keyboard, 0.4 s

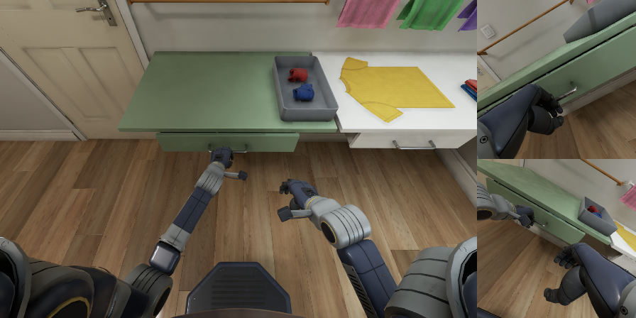R 144 572 236, -20 98 7, 0 -7 100, 57, tips 15 11 124, 21 82 125, 4 83 125, -12 83 121, -28 85 109. L -34 679 466, 21 90 38, 0 39 -92, 3, tips 15 -38 124, 21 -56 126, 4 -56 125, -13 -57 121, -27 -58 109. Base. Head 0 55. Camera 1380, 0 82 57, 100 0 0

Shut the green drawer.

R> x1 L> f1 w4 middle 0 0 1
